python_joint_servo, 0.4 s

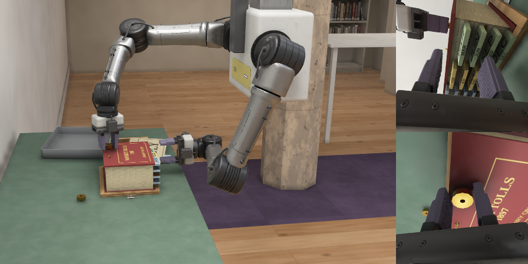R joints 91 21 -119 93 89 -62 145, 519 -80 921, 1 0 -100, -96 -30 -1, 33. L joints 24 4 -97 97 -65 -96 0, 329 -96 880, 100 -3 -3, -3 0 -100, 53. Torso joints 402. Base. Camera 607 1696 1519, -21 -93 -30, -98 21 2
right.servo_j([1.581, 0.364, -2.069, 1.620, 1.545, -1.079, 2.533])
right.gripper.move(0.033)
left.servo_j([0.414, 0.078, -1.695, 1.701, -1.138, -1.679, 0.007])
left.gripper.move(0.053)
torso.move(0.402)
base.move(0.000, 0.000, 0.000)

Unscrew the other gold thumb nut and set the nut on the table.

right.servo_j([1.571, 0.371, -2.056, 1.620, 1.540, -1.082, 2.747])
right.gripper.move(0.001)
left.servo_j([0.414, 0.078, -1.696, 1.700, -1.138, -1.678, 0.008])
